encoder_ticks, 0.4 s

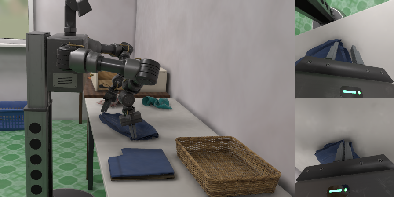R joints 88 20 -121 127 -67 -34 98, 404 -167 29, 24 2 -97, -97 -10 -24, 3. L joints 86 42 -123 135 -63 -4 154, 242 265 38, -38 -6 -92, 36 91 -21, 40. Torso joints 712. Base. Camera 246 -1867 666, 12 96 -24, 99 -11 6
3047,2279,669,3498,1285,1658,3164,3,3024,2523,652,3588,1333,2002,3804,40,712,0,0,2048

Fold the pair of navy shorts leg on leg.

3047,2279,669,3498,1285,1658,3164,4,3078,2542,668,3627,1313,2050,3830,45,712,0,0,2048
